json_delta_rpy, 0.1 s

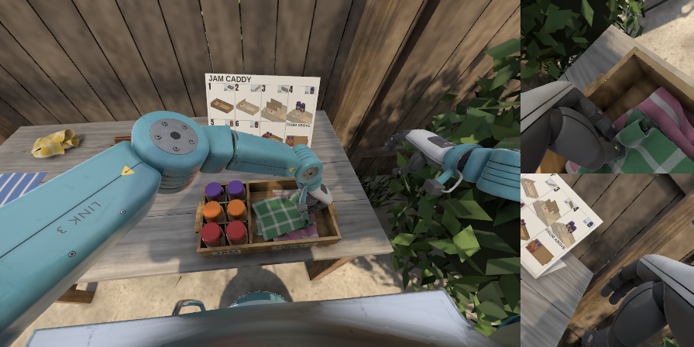R 430 -385 1022, 34 1 -94, 94 2 34, 50, tips 15 14 124, 21 79 125, 4 79 125. L 383 -177 849, 0 26 -97, -1 97 26, 1, tips 15 -31 125, 21 -47 124, 3 -47 125. Base. Camera 129 -6 1394, 60 -5 -80, -8 -100 0

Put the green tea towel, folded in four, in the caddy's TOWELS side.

{"left": {"position": {"x": -0.2, "y": -2.1, "z": -1.0}, "grip": 0.00}}
